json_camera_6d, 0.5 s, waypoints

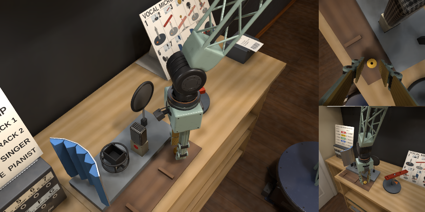R 64 139 1010, -1 66 75, -24 -73 64, 48. Base. Camera 1711, 0 -66 -75
{"arm": {"position": [0.064, 0.139, 1.010], "rotation": [-0.970, 0.175, -0.167, -0.242, -0.727, 0.643], "gripper": 0.048}, "base": [0.000, 0.000, 0.000]}

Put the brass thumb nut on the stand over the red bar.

{"arm": {"position": [0.064, 0.145, 1.018], "rotation": [-0.972, 0.167, -0.165, -0.235, -0.723, 0.650], "gripper": 0.048}, "base": [0.000, 0.000, 0.000]}
